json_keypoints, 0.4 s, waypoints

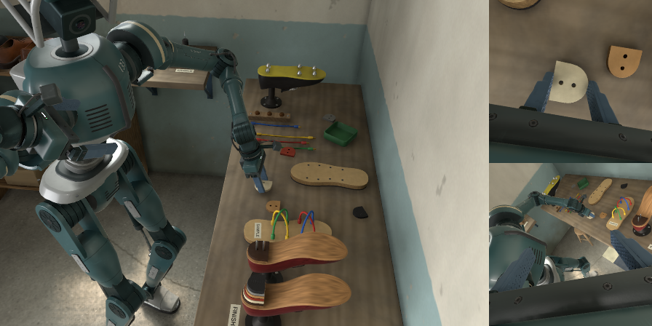R 306 -251 1344, 13 86 -50, 89 -32 -33, 110. L 439 270 810, 30 7 -95, 23 -97 0, 49. Base. Camera 832 -713 1809, -32 69 -65, 90 43 0
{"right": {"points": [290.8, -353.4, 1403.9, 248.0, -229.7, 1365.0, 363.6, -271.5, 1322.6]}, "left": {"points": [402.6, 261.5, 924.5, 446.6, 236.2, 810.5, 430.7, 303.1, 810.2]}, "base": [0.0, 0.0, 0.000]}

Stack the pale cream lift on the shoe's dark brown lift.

{"right": {"points": [290.6, -353.5, 1403.9, 247.9, -229.9, 1365.0, 363.5, -271.6, 1322.6]}, "left": {"points": [418.3, 212.5, 1004.2, 447.9, 179.2, 889.0, 458.7, 236.8, 890.1]}, "base": [-0.1, 0.0, 0.000]}
